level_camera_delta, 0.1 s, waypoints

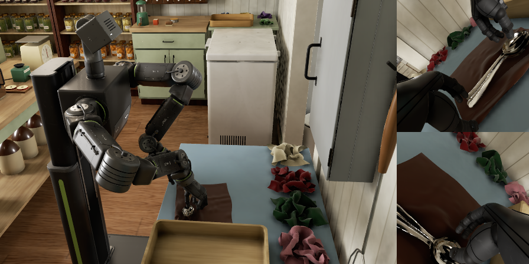R -42 871 1079, -23 97 0, 97 23 -2, 22, tips 13 21 105, 20 56 105, 6 56 105, -9 34 54, -18 34 48. L -100 877 1231, 10 99 -1, -99 10 13, 37, tips 12 -14 104, 20 -64 106, 5 -64 105, -8 -34 56, -18 -33 50. Base. Camera 1675, -1 47 88, 100 3 0

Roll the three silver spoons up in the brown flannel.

R482502497500499474501t500500499i499500500m500500500r500500502l500500501 L500500500500501501501t500500500i500501500m500499500r500500500l500500500 B500500500
